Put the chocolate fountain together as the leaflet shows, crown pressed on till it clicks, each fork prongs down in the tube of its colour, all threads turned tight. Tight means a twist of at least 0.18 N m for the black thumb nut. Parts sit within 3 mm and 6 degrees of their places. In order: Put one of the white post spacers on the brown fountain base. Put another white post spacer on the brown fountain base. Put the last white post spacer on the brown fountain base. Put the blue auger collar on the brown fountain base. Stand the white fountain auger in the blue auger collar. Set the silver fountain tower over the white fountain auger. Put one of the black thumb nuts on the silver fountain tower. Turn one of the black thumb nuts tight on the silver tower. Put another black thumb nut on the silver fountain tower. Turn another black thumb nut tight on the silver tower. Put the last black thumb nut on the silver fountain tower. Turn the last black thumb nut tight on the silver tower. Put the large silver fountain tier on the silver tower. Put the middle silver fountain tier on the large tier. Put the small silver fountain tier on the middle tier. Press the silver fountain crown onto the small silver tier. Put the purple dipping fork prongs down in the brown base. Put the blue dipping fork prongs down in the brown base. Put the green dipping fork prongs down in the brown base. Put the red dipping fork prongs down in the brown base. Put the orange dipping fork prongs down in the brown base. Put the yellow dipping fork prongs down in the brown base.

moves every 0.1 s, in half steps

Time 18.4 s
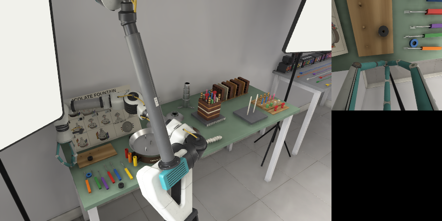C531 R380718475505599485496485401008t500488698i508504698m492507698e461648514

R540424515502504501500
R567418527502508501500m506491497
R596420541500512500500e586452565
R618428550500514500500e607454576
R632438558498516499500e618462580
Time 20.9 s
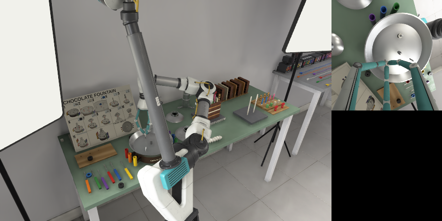C531 R474697517498599485458486410009t500489699i510506699m492504699e559648548

hold
Rt500499500m500501500
hold
Rm499501500
Rt500501500i499499500m500500499
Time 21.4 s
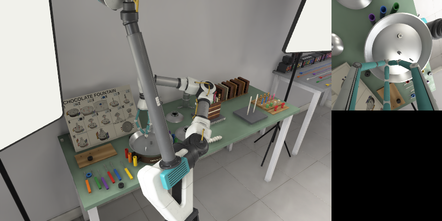C531 R474697517498599485458486410010t500488699i510506699m491505699e559648548

Rt500499501i501500501m498501501
Rm498501501
hold
Rt500498500i503502500m497501500
Rt500493500i506504500m494503500
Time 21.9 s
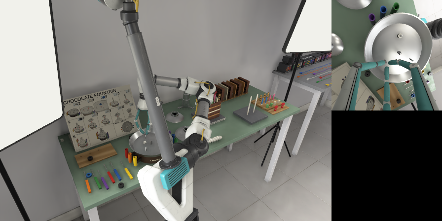C531 R474697517498599485458486410013t500487700i511506700m489506700e559648548

Rm494503500
hold
hold
hold
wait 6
R500486496500504500500
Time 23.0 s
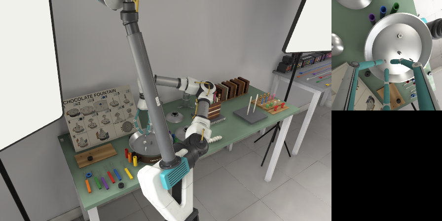C531 R474697517498599485458486411026t500480700i516510700m483510700e559648548

R499476488503510499500
R497472471509524496500
R497480455515538492500e482458490
R495502443520550493500e478456490
R497522439521554495500
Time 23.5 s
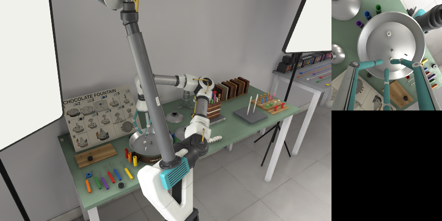C531 R474694511499600494437495422026t500480700i516510700m483509700e556641546

R498534453515542497500
R499532472508526498500
R500522487
hold
hold
